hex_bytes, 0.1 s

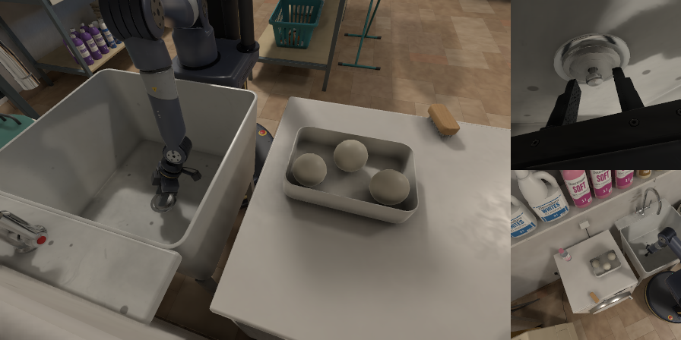R -355 703 433, -49 85 -20, 38 0 -92, 42. Camera 732, -3 79 61, 100 4 0

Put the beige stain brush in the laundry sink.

7BF8007598008008009EB
